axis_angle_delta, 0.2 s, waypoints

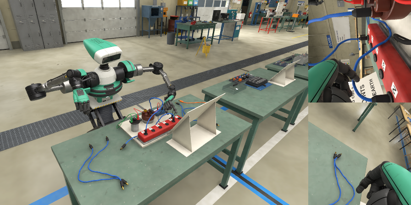R 466 -324 320, 1 1 -100, 99 -14 1, 16, tips 15 25 124, 16 68 125, 6 44 74, -10 40 66, -21 39 60. L 557 283 139, 81 -16 -56, 6 98 -19, 46, tips 15 -5 124, 15 -89 126, 6 -43 74, -10 -40 66, -21 -40 59. Base. Camera 1429 -644 917, -67 57 -48, 63 77 4

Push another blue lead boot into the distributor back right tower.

right position: 0.0 0.0 0.0; gripper: 1.5; thumb: 0.0 0.0 0.0; index: 0.0 0.0 0.0; middle: 0.0 0.0 0.0; ring: 0.0 0.0 0.0; little: 0.0 0.0 0.0
left position: -0.4 -0.2 0.3; rotation: -0.23 0.57 -0.79 0.1; gripper: 4.7; thumb: 0.0 0.0 0.0; index: 0.0 0.0 0.0; middle: 0.0 0.0 0.0; ring: 0.0 0.0 0.0; little: 0.0 0.0 0.0
